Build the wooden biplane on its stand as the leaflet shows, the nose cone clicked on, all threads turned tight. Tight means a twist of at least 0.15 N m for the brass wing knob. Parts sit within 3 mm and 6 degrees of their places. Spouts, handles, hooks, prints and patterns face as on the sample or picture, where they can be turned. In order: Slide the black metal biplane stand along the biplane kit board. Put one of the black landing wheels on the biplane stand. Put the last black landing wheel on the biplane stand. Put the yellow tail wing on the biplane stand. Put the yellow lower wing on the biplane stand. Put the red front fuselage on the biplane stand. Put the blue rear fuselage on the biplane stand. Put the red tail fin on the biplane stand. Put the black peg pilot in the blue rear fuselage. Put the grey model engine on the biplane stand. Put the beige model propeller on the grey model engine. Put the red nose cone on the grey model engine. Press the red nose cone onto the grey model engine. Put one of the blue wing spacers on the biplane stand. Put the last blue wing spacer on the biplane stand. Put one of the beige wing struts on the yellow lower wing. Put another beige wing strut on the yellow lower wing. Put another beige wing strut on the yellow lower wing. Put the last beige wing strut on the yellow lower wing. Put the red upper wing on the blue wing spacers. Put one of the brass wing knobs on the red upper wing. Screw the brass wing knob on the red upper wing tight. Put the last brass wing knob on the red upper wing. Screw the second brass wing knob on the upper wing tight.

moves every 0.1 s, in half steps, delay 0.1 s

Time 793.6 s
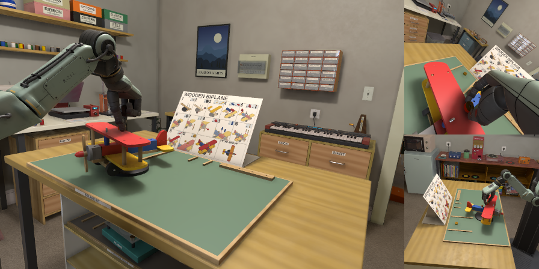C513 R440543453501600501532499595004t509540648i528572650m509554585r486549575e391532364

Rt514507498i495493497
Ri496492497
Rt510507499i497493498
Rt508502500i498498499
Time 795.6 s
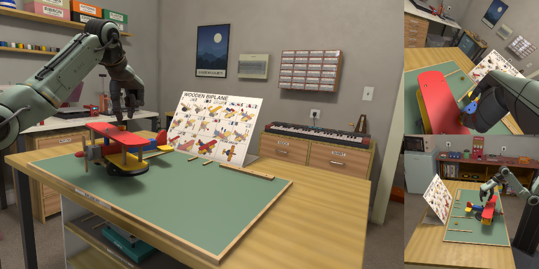C513 R441535463500600500530500595022t520528648i520585650m508552590r486548580e398529376

R515532605500492500500
R513538604500492500500
R512544600502492498500
R512550598502492498500
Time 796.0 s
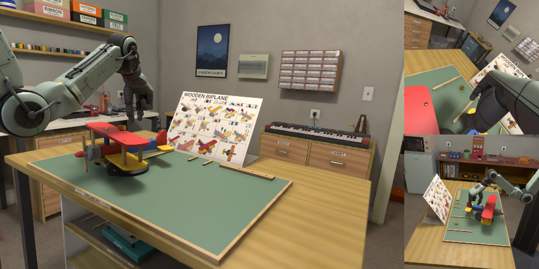C513 R444543486500600499523501597022t520528648i520585650m508552590r486548580e404525390

R514556596502494498500
R513558594504494499500
R510560585504494499500
R510562575502494498500
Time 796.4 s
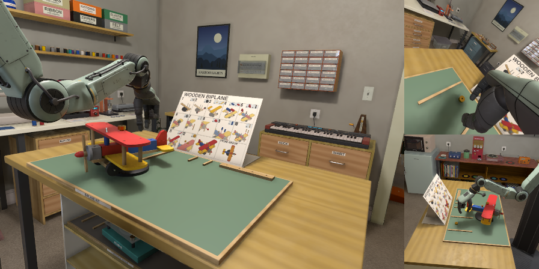C513 R447554505499600499519501598022t520528648i520585650m508552590r486548580e408520399

R509564563502494498500
R507564548
R505554527
R502538511
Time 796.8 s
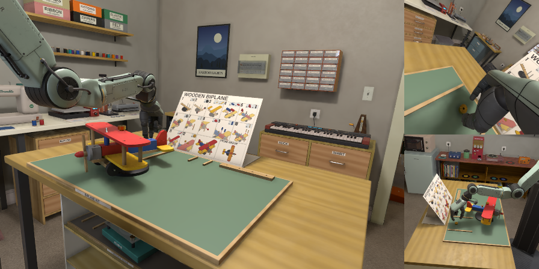C513 R449569518500600499515501599022t520528648i520585650m508552590r486548580e412512410

R500524500
R500514498
hold
R500504500
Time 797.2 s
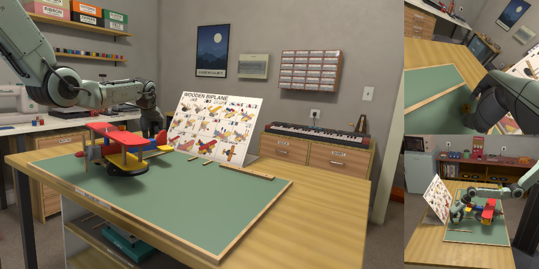C513 R449572518500600500516500599022t520528648i520585650m508552590r486548580e411512410

hold
hold
hold
R500510498500498500500
R500520498
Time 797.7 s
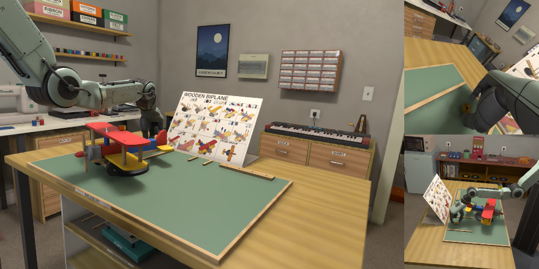C513 R449573518500600500515500599022t520528648i520585650m508552590r486548580e411512410

R500522500
R500518500
R500510500
R500504500
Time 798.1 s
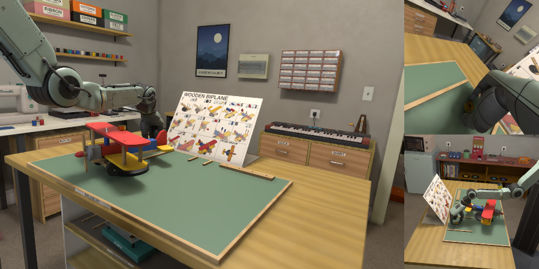C513 R449577518500600500515500599022t520528648i520585650m508552590r486548580e412512410

hold
hold
Rt500503500i500497500
Rt500506500i501493500
Rt500509500i501490500
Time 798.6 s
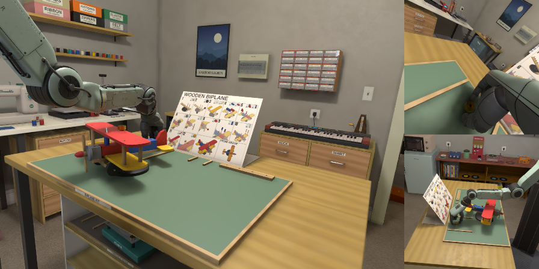C513 R449577518500600500515500599020t520529648i520584650m508552590r486548580e412512410

R500502498500500500500t499510500i501488500
Rt500510500i501489500
Rt500499500i500497499
Rt501502498i501493497m500500498r500500498
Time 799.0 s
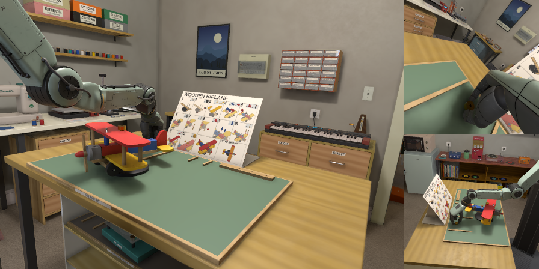C513 R449577518500600501515499599010t519536649i520577651m508552590r486548580e412512410

Rt502507497i502490496m500499496r500500496
Rt501510497
Rm500500496r500500496
Ri501491498m500500496r500500497
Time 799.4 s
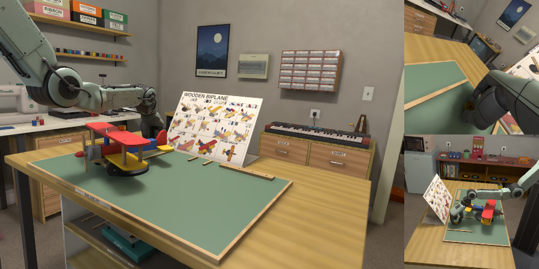C513 R449577518500600500515500599009t520535648i521575650m508552586r486548576e412512410

Rm500500496r500500497
Rm500500496r500501497
R500494500
R500480500m500500496r500501497
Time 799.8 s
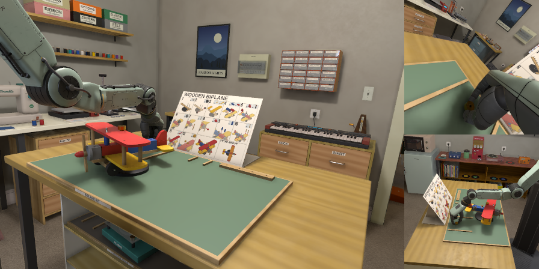C513 R449577518500600500515500599009t519535648i521576650m508552581r486549572e412513410

R497458493
R494438477m500501497r500501497
R490430457500498500500
R486432442
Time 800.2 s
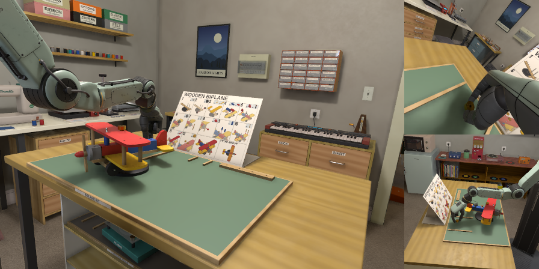C513 R448567514500600501515499599010t519535648i521576650m508553577r486550568e410516405

R482438432t502509498m500501499r500501499
R480440423498496500500
R479440415
R479442408498496502500
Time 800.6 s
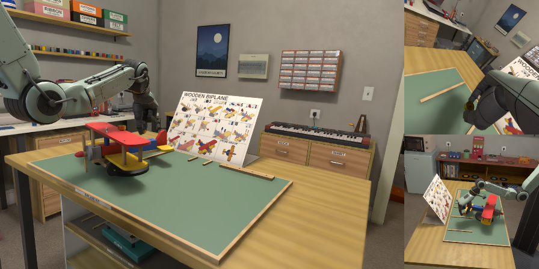C513 R444553499501600501513499599010t520535648i521576650m508554576r486551567e405523393

R477446406
R475450406498496502500
R475452404498496502500
R476454402498496502500
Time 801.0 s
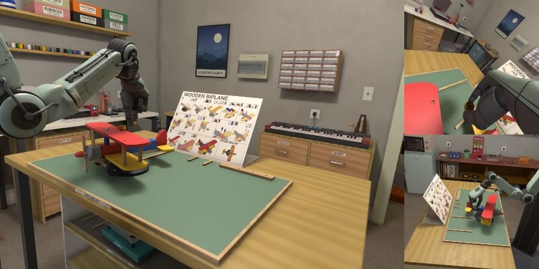C513 R439541478501600501510498599010t520535648i521575650m508554576r486551567e401528381

R476458400498496502500
R474466399498496502500
R476476402498496502500
R479496417496496501500
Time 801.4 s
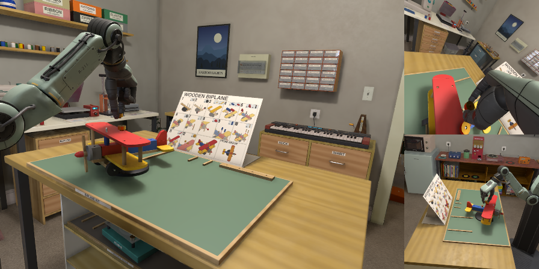C513 R433533455501600502508498600010t520535648i521576650m508554576r486551567e395531369

R484512436
R490522466498498502500
R498524489
R500518498
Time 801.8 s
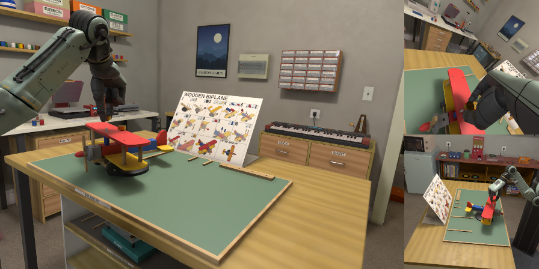C513 R430535444500600501506499600010t520535648i521576650m508554576r486551567e390532362

R500510500
R500504500
R500502500
hold
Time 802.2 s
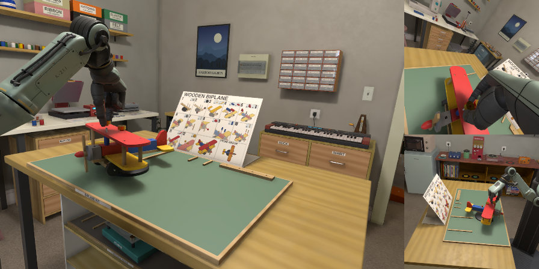C513 R430538444500600500506500600010t520535648i521576650m508554576r486551567e389532361

hold
hold
R500502500
R500504502
R500506502
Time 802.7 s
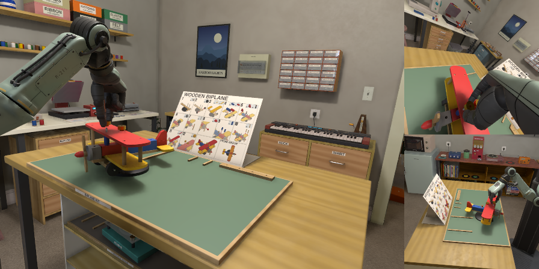C513 R430538444500600500506500600010t520535648i521576650m508554576r486551567e389532361

R500506502
R500506500
R500506500
R500506500
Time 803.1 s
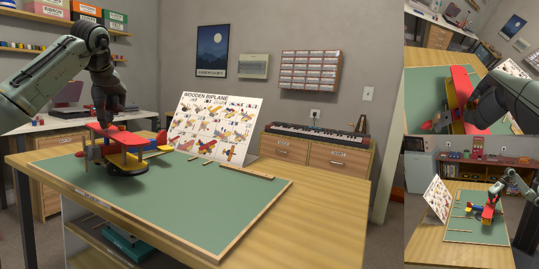C513 R430540444500600500506500600010t520535648i521576650m508554576r486551567e388532360

R500508500
R500510500
R500508500
R500506500
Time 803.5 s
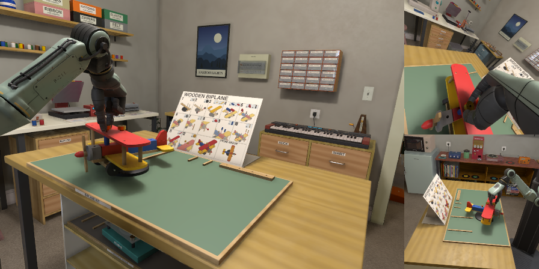C513 R430542444500600500506500600010t520535648i521576650m508554576r486551567e388532359

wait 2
Rt501506499i501494499m500500501r500500501
Rt500498500i500502500m500500502r500499502
Rt499495500i500505500m500500503r500499503
Rt495496500i505503500m500500503r500499503
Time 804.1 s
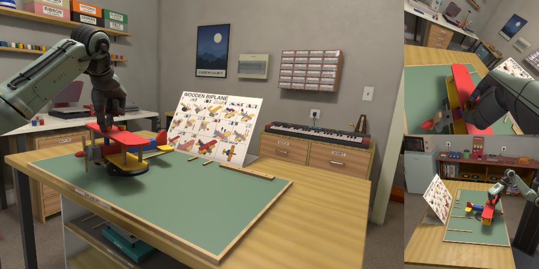C513 R430542444500600500506500600013t521534648i521577650m508554577r486551569e387532359

Rt488500500i511500500m500500503
Rt484506500i515494500r500500502
Rt486509500i513492500m500500502
Rt494509500i505492500r500500502
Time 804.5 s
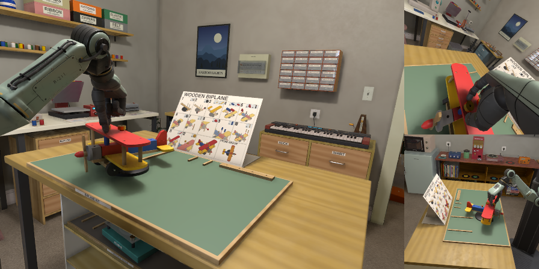C513 R430542444500600500506500600011t506535648i535576651m508554581r486550572e387532359

Rt502509500i498492499m500500502
Rt507509499i495491498
Rt508505499i496494498
Ri496495498r500500501
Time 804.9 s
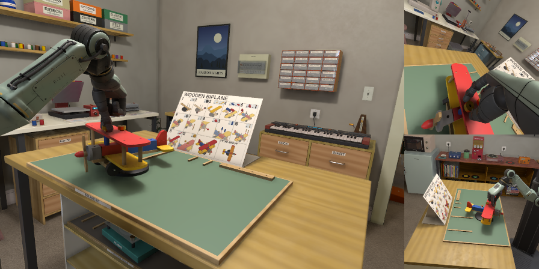C513 R430542444500600500506500600000t505543648i536568650m508554583r486550573e387532359

Rt507503499i495496498m500500501
Rt508503499i495496498
Rt509503499i494497498
Rt510503499i493496498
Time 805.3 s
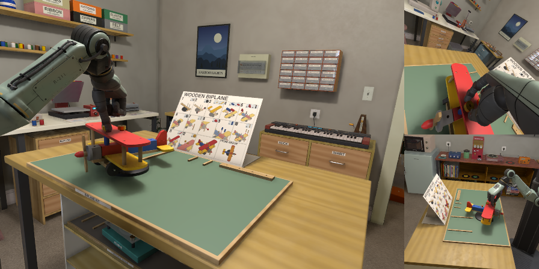C513 R430542444500600500506500600003t508540648i533571650m508554583r486550574e387532359

Rt511504499i493496498
Rt510505498i494495498
Rt508506498i495494498
Rt504499500i496501500
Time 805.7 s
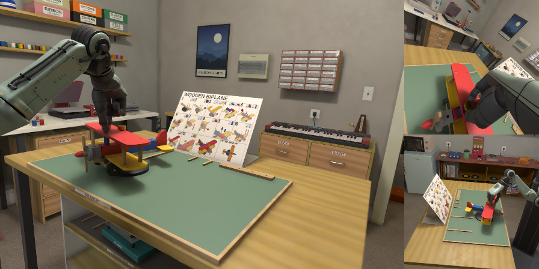C513 R430542444500600500506500600009t517536648i523575650m508554584r486550574e387532359

Rt503496500i499503500
Rt502495500i500505500
Rt498496500i503504500
Rt491499500i508501500
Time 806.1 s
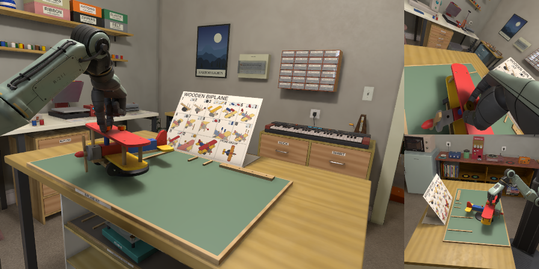C513 R430542444500600500506500600015t521532648i521579650m508554584r486550574e387532359

Rt485504500i514496500
Rt484508500i514492500
Rt491509500i509492500
Rt499509499i501492499
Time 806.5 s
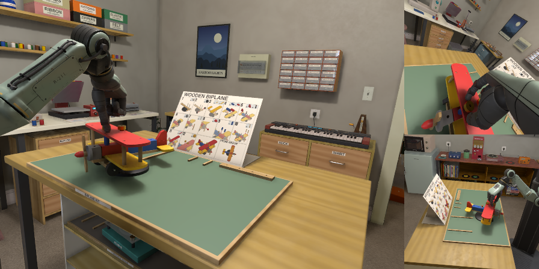C513 R430542444500600500506500600009t503536649i537574651m508554584r486550574e387532359

Rt506509499i496492498
Rt507508499i494492498
Rt506504500i496496499
Rt506502500i496496499
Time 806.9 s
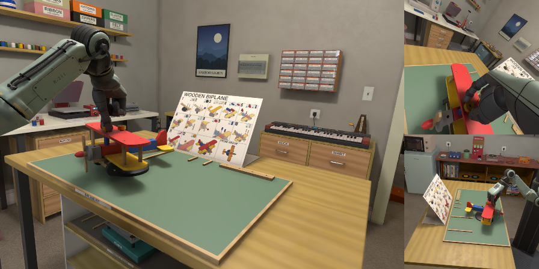C513 R430542444500600500506500600000t505543648i536568650m508554584r486550574e387532359

Rt508502500i496497499
Rt509502499i495497498
Rt510502499i493497498
Rt511503499i493497498
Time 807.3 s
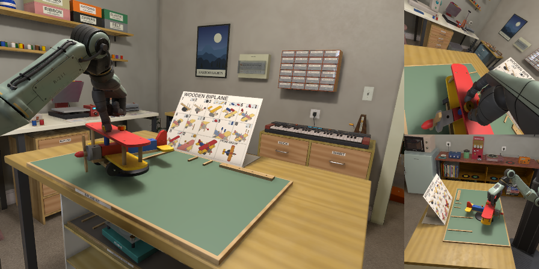C513 R430542444500600500506500600004t509540648i531571650m508554584r486550574e387532359

Rt511504498i493496498
Rt510506498i495494498
Rt508507498i497494498
Rt503498500i498502500
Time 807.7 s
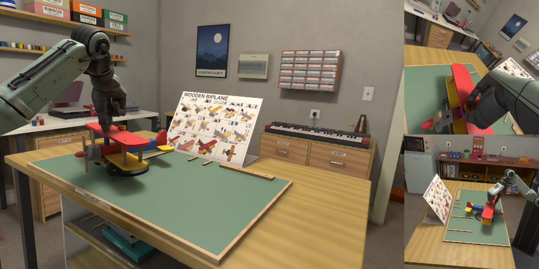C513 R430542444500600500506500600010t518536648i522575650m508554584r486550574e387532359

Rt502495500i499505500
Rt500495500i501505500
Rt494498500i506502500
Rt487503500i512498500
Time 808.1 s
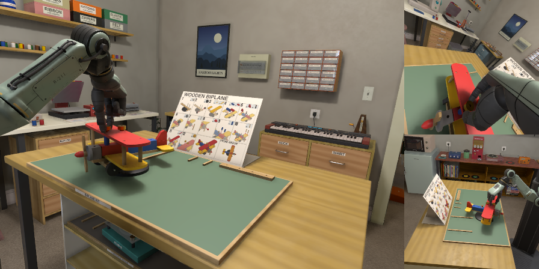C513 R430542444500600500506500600017t520531648i522579650m508554584r486550574e387532359

Rt484507500i515493500
Rt488509500i511492500
Rt496508499i504492499
Rt503509499i497492498
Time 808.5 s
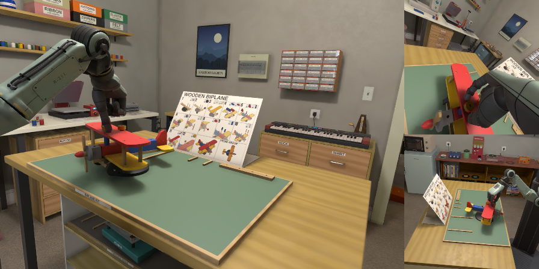C513 R430542444500600500506500600006t503538649i539572651m508554584r486550574e387532359

Rt507508499i495492498
Rt507505500i496495499
Rt506503500i496496499
Rt507503500i495496499
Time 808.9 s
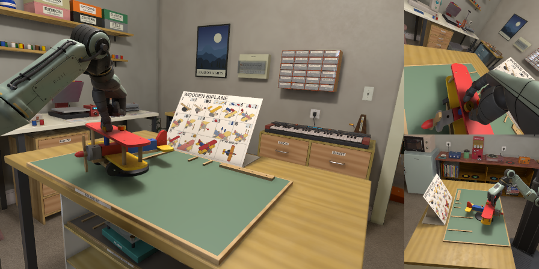C513 R430542444500600500506500600000t506543648i536569650m508554584r486550574e387532359

Rt508502499i494497498
Rt510502499i494497498
Rt511503499i493497498
Rt512504498i494495498
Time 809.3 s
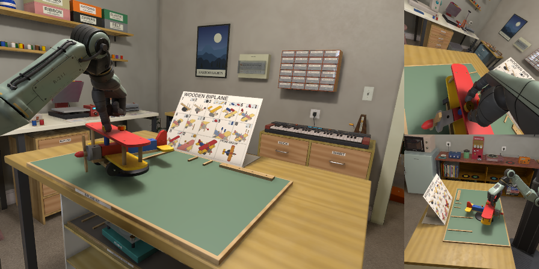C513 R430542444500600500506500600006t510538648i530573650m508554584r486550574e387532359

Rt511506498i494494498
Rt509507498i496493498
Rt504499500i497501500
Rt502496500i499504500
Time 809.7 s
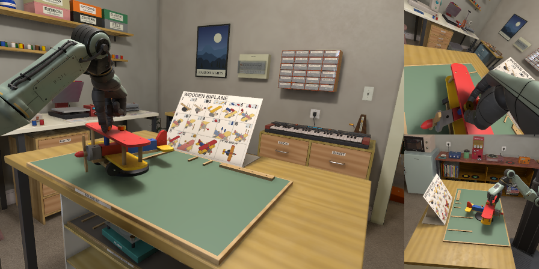C513 R430542444500600500506500600010t519536648i521575650m508554584r486550574e387532359

Rt501495500i500505500
Rt497497500i504503500
Rt490500500i510500500
Rt484505500i514495500
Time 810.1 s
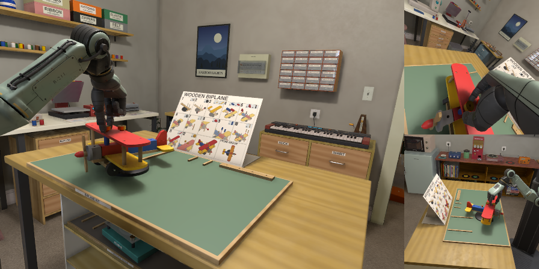C513 R430542444500600500506500600017t518531648i524580650m508554584r486550574e387532359

Rt485508500i513492500
Rt492509500i507492500
Rt501509500i500492499
Rt506509499i495491498
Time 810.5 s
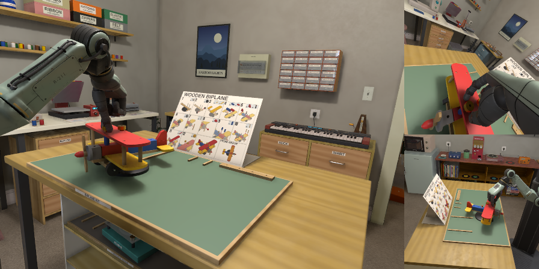C513 R430542444500600500506500600004t502539648i538571651m508554584r486550574e387532359

Rt507508499i495492498
Rt506503500i496496499
Rt507502500
Rt508502499i495497498
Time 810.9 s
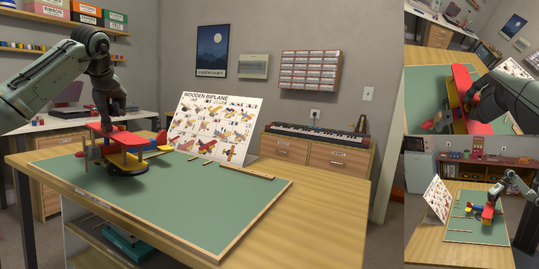C513 R430542444500600500506500600000t505543648i535568650m508554584r486550574e387532359

Rt509502499i494497498
Rt510502499i493497498
Rt510504498i493496498
Rt510505498i494495498
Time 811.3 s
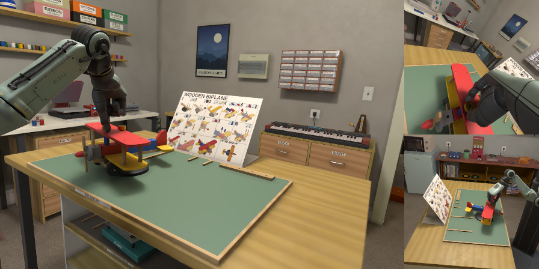C513 R430542444500600500506500600007t512538648i528573651m508554584r486550574e387532359

Rt509506498i495494498
Ri497494498
Rt503497500i498503500
Rt502495500i500506500
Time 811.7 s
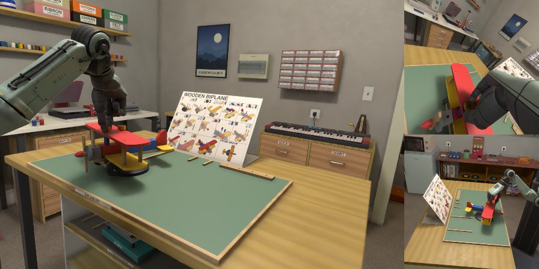C513 R430542444500600500506500600010t519535648i521575650m508554584r486550574e387532359

Rt499495500i502505500
Rt492498500i507502500
Rt486503500i513497500
Rt484508500i514493500
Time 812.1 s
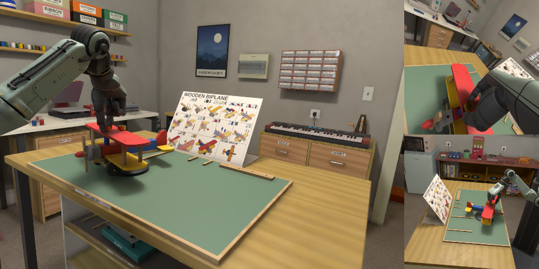C513 R430542444500600500506500600017t515531648i526579650m508554584r486550574e387532359

Rt490509500i510492500
Rt498509499i503492499
Rt504509499i497492498
Rt507508499i495491498
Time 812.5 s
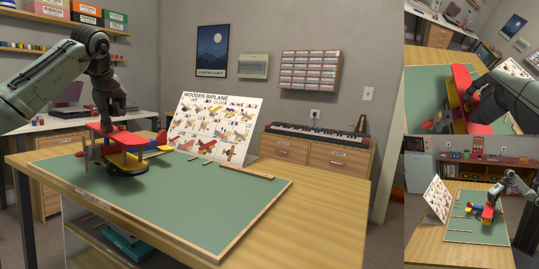C513 R430542444500600500506500600001t504541648i538570650m508554584r486550574e387532359

Rt507504500i496495499
Ri496496499
Rt507502500i495497499
Rt508502499i494497498
